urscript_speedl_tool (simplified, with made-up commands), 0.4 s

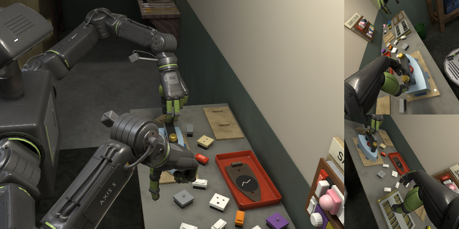R 11 570 590, 0 100 0, 72 0 70, 68, tips 15 5 125, 24 88 126, 6 88 126, -10 40 66, -21 39 59. L 5 649 987, 0 100 0, -33 0 94, 32, tips 20 -22 124, 24 -70 126, 6 -68 125, -10 -41 59, -22 -41 53. Base. Camera 782, 1 55 84, 100 -3 0

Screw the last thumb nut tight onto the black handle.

right: speedl(in_tool([-0.001, -0.001, 0.000, 0.00, 0.00, 0.00]), a=5)
right: rq_move(74)
right: set_thumb([0.000, 0.000, 0.000])
right: set_index([0.000, 0.000, 0.000])
right: set_middle([0.000, 0.000, 0.000])
right: set_ring([0.000, 0.000, 0.000])
right: set_little([0.000, 0.000, 0.000])
left: speedl(in_tool([0.002, 0.098, -0.075, 0.00, 0.01, -0.44]), a=5)
left: rq_move(162)
left: set_thumb([-0.006, -0.006, 0.000])
left: set_index([0.000, 0.005, 0.000])
left: set_middle([0.000, 0.000, 0.003])
left: set_ring([0.000, 0.000, 0.011])
left: set_little([0.000, 0.001, 0.008])
set_base([0.000, 0.000, 0.000])
